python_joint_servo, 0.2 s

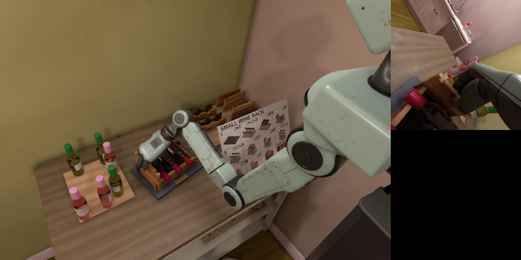R joints -15 16 98 44 -96 -90, 547 278 132, 29 20 -94, -36 93 9, 6, tips 19 45 147, 30 71 149, 9 70 149, -13 52 67. Torso joints 761. Base. Camera -141 429 1012, 63 -34 -70, -42 -91 6
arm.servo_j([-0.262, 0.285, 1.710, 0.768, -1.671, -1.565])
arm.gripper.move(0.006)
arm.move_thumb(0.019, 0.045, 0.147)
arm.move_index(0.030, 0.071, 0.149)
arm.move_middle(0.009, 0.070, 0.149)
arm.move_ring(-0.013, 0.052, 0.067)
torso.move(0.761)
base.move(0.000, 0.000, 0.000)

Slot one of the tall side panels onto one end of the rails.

arm.servo_j([-0.263, 0.286, 1.709, 0.767, -1.670, -1.567])
arm.gripper.move(0.007)
arm.move_thumb(0.019, 0.044, 0.147)
arm.move_index(0.030, 0.072, 0.149)
arm.move_middle(0.009, 0.072, 0.149)
